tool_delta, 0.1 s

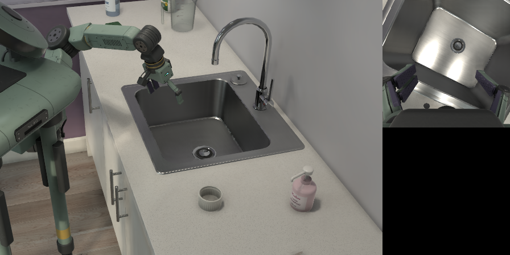R -41 1011 1605, 26 95 17, 71 -7 -70, 120. Camera 2005, 2 58 82, 100 -4 0

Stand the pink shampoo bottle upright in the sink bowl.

R493555494497505506500
